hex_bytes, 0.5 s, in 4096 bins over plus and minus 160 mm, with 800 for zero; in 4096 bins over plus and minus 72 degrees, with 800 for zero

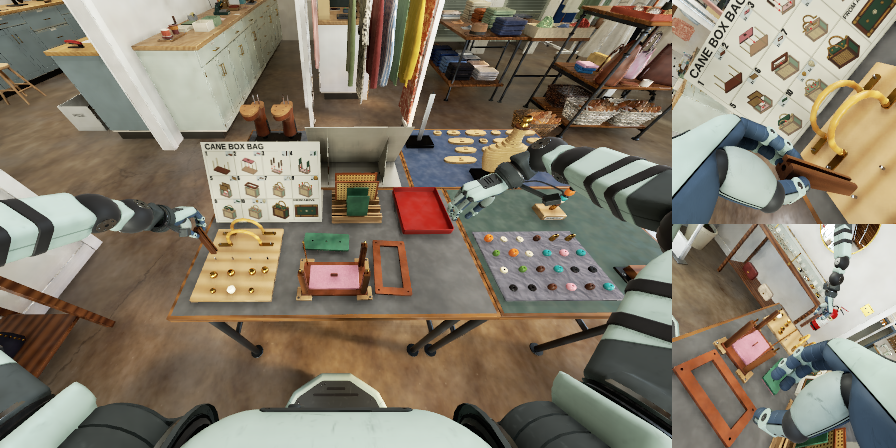R 323 430 383, -17 99 -3, -98 -17 -14, 30, tips 13 18 104, 20 61 105, 5 61 106, -8 33 55. L -403 520 400, 0 100 0, -4 0 -100, 14, tips 13 -26 104, 20 -52 105, 5 -52 105, -8 -36 47. Base. Head 0 50. Camera 678, 0 77 64, 100 0 0

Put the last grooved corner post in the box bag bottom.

8017FC801800800800A24800800800800800800800800800800800800DEA80B5657FD80ABC8FFF800800800800800800800800800800800800800800800800800
